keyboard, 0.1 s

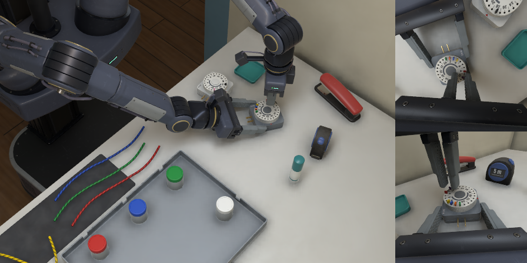R 154 1143 838, 90 36 24, 26 0 -97, 74. L 190 1100 867, -1 100 0, 12 0 99, 14. Camera 1966, 0 82 57, 100 0 0

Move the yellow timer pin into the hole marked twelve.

R> x10 L> a3 q8
